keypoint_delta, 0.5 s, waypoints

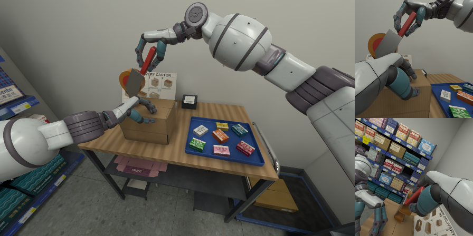R -133 133 540, -46 89 -4, -88 -45 15, 16, tips 21 40 153, 29 76 154, 6 77 154. L -118 325 440, 65 68 35, 0 46 -89, 28, tips 21 -33 154, 30 -82 155, 6 -83 154. Base. Camera 535, 0 61 79, 100 0 0

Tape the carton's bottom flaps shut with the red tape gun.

R587516487473486502500497497t503527490i500486495m500488495 L500503502501498502501502494t500500500m500501499 B500500500
